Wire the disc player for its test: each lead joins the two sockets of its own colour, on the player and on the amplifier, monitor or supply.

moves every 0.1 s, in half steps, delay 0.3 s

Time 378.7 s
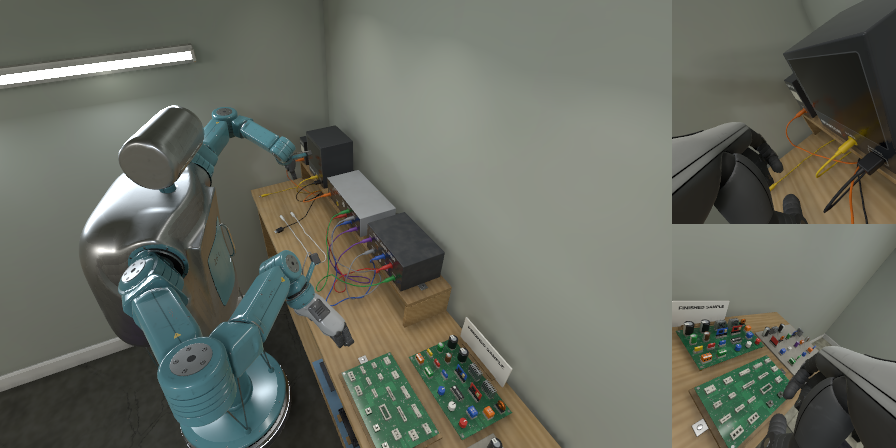C539 R491681369515598514568500427011t517528606i518566608m507543574e443622313 L448682559513598515533510406018t517476607i517430608m507457574e390628565

L606418453488524460500
L618394435484530453500e533476488
L627370413481538448500e538474485
L629340389481546441500
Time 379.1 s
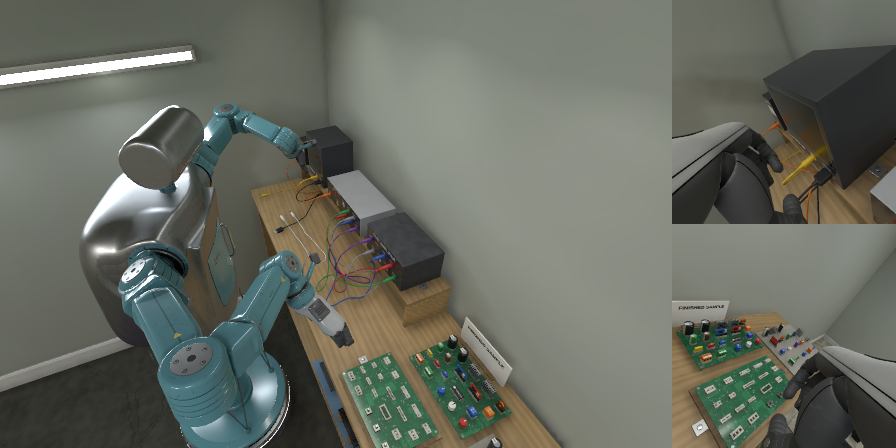C539 R491681369515598514568500427011t517528606i518566608m507543574e443622313 L464672553532594507523500403018t517476607i517430608m507457574e394624564

L626300352481554435500
L608270310481562431500
L577266283483566436500
L539286277488564446500e565426429
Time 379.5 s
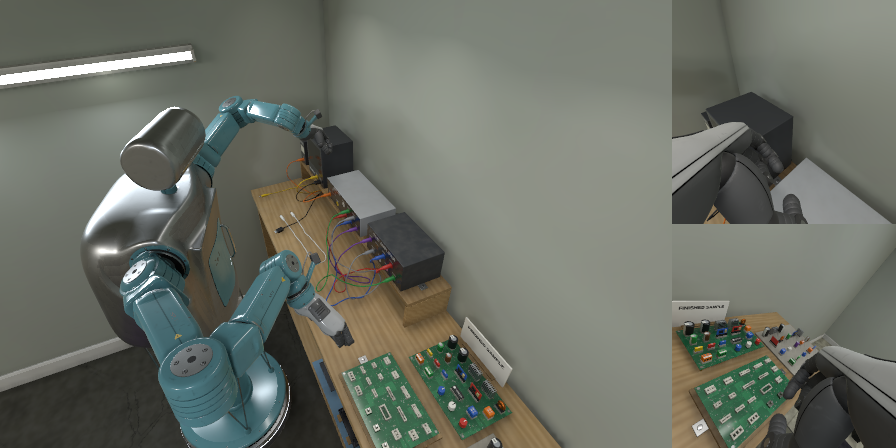C539 R491681369515598514568500427011t517528606i518566608m507543574e443623313 L492641532564575482491483402018t517476607i517430608m507457574e402617561

L507312279492558453500e556424419
L481336281494554460500e547428414
L458360286495552465500e540434410
L442380298495550469500e529442411
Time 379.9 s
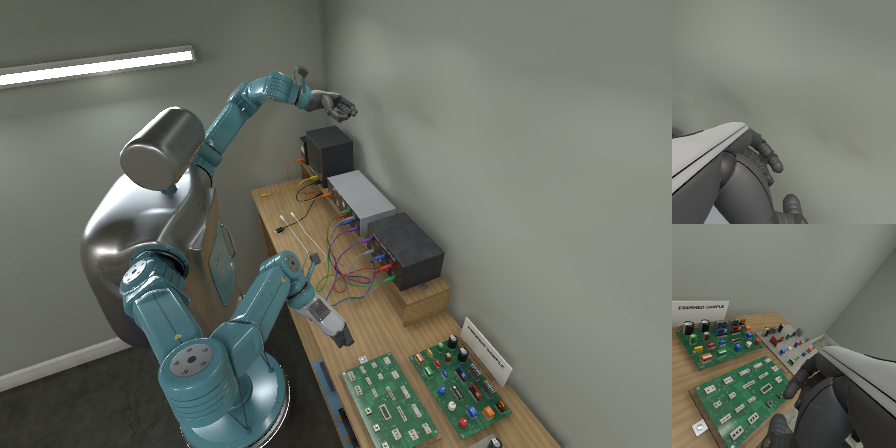C539 R491682369515598514568500426011t517528606i518566608m507543574e443623313 L506594486571542444443487419018t517476607i517430608m507457574e416602548

L429400313496548473500e520450414
L424420332497544478500e514456418
L424438353497538482500e509464427
L430454380498532487500e506472437
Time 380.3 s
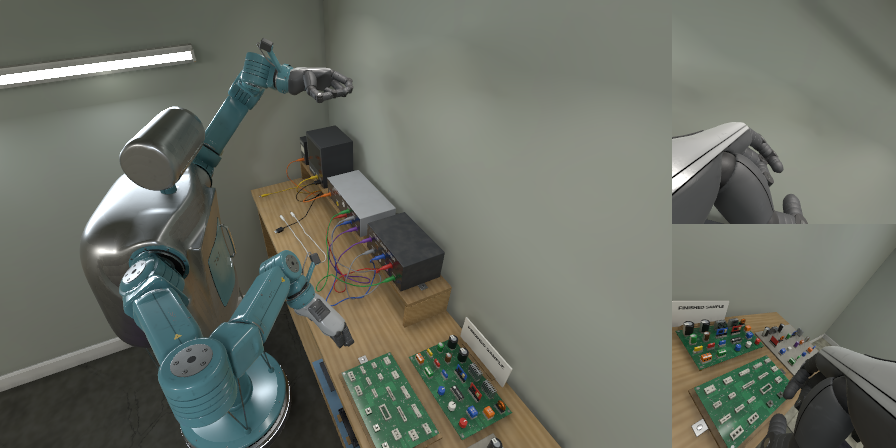C539 R491682369515598514568500426011t517528606i518566608m507543574e443623313 L495565442554525419417501445018t517476607i517430608m507457574e425588530

L440468407499524491500e502482448
L457478433498518493500e502488463
L473488460499512496500e501494479
L489494484
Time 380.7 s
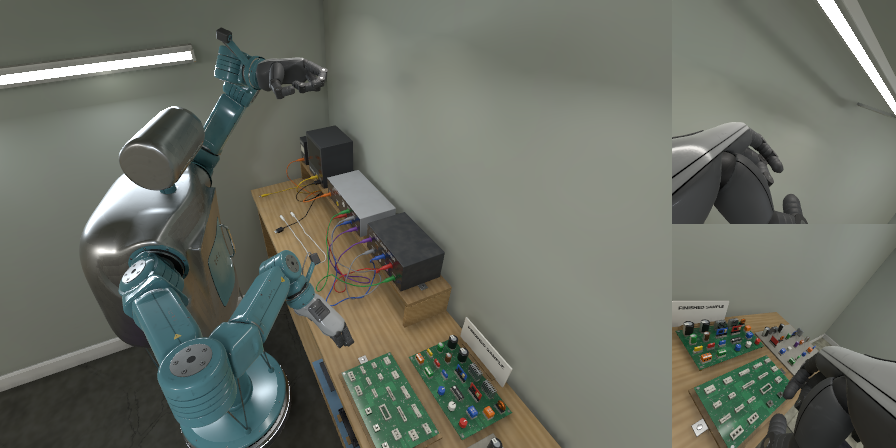C539 R491681369515598514568500426011t517528606i518566608m507543574e443623313 L479553413534519408406511468018t517476607i517430608m507457574e426580514

hold
hold
hold
hold
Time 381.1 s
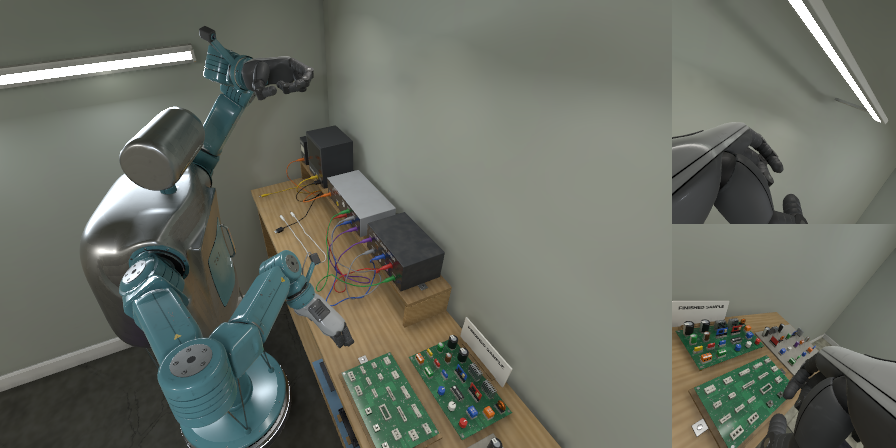C539 R491681369515598514568500427011t517528606i518566608m507543574e443623313 L474551405528518406404513474018t517476607i517430608m507457574e426578508

Le511508499
Le534526492
Le552542483
Le559552475
Le557554468
Le553554460
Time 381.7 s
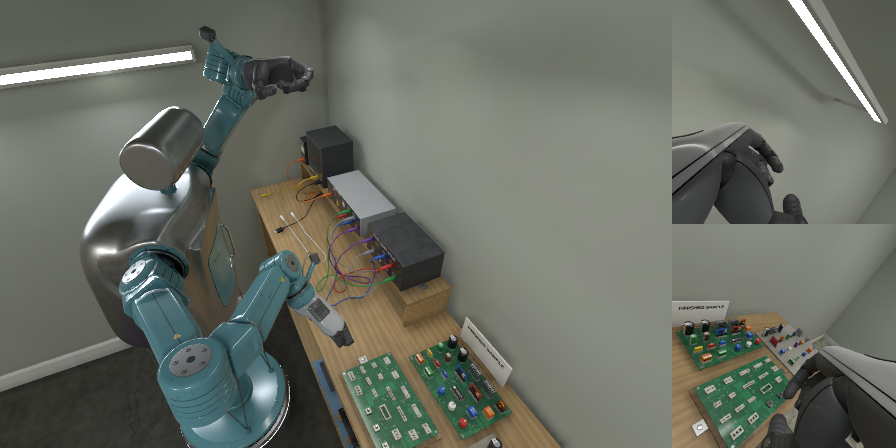C539 R490681369515598514568500427011t517528606i518566608m507543574e443623313 L474551405528518406404513474018t517476607i517430608m507457574e429580507

Le548556455
L499500497e542554449
Le536554442
Le529552438
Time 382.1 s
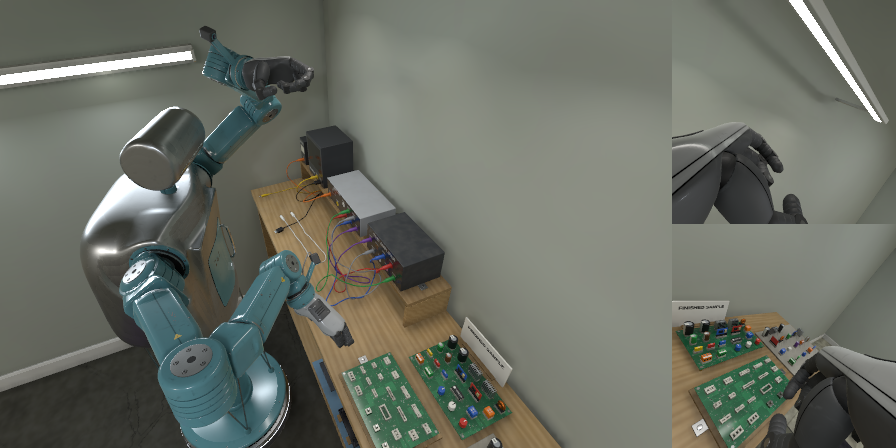C539 R491681369515598514568500427011t517528606i518566608m507543574e443623313 L474551406528518406404513474018t517476607i517430608m507457574e441591501

Le521546442
L500500500
hold
hold
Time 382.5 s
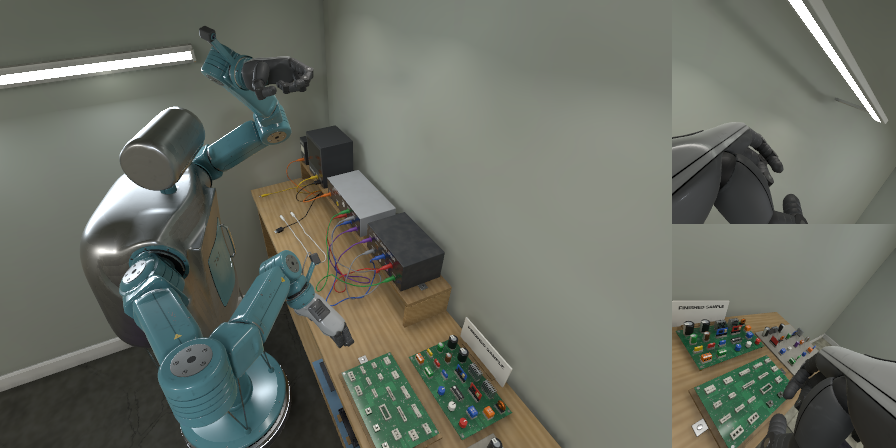C539 R491682369515598514568500427011t517528606i518566608m507543574e443623313 L474551405528518406404513474018t517476607i517430608m507457574e449602489

hold
hold
B500500501
B500506507
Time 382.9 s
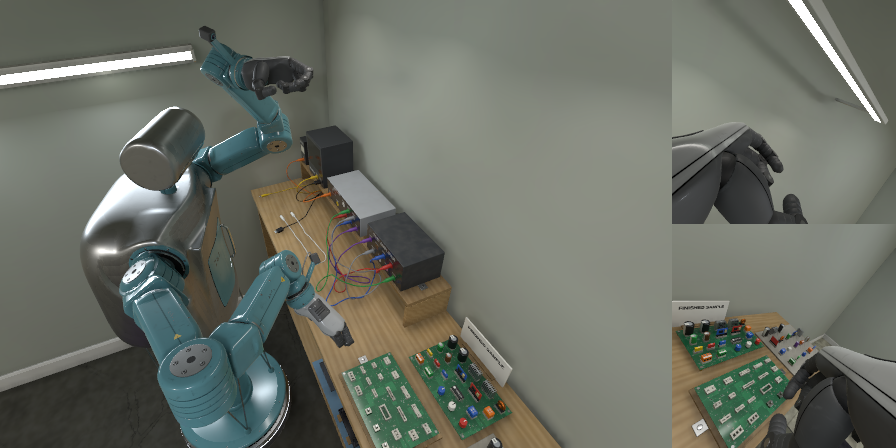C539 R491681369515598514568500427011t517528606i518566608m507543574e443623313 L474551406528518406404513474018t517476607i517430608m507457574e450605485

B499518518
L500500506498500499500 B497531531
B495543543
B493552552
B493558559
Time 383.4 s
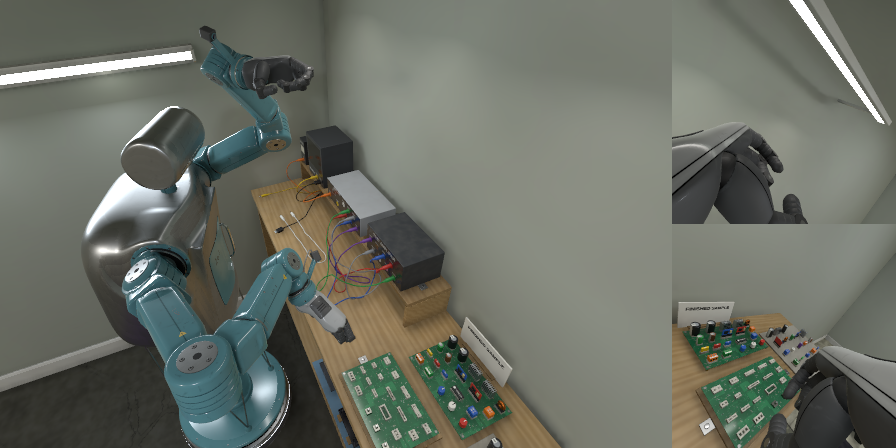C539 R492682374515598515570501428011t517528606i518566608m507543574e445623317 L474551409530518406405513472018t517476607i517430608m507457574e448605490

B492561563
B492562564
B492561561
B493556557
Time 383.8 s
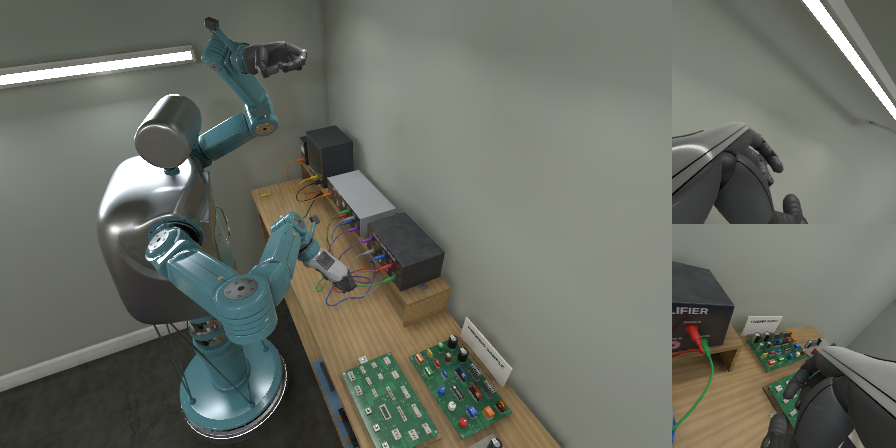C539 R492682414513598517580500439011t517528606i518566608m507543574e455623350 L470551447544517412410513458018t517476607i517430608m507457574e432605521

B494549550
L501500496 B495539541
B497528529
B498515516
